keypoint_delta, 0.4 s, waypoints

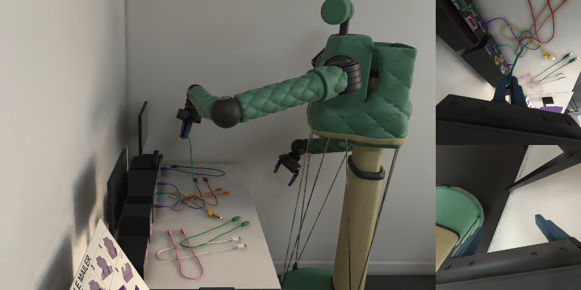R 404 894 2238, -31 93 19, -61 -34 72, 110. L -134 580 1928, -22 90 -38, 86 0 -51, 11. Base. Camera 889, 1 31 95, 100 -4 0

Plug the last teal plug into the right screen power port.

R500500500 L484507600460501525487501524 B500500500
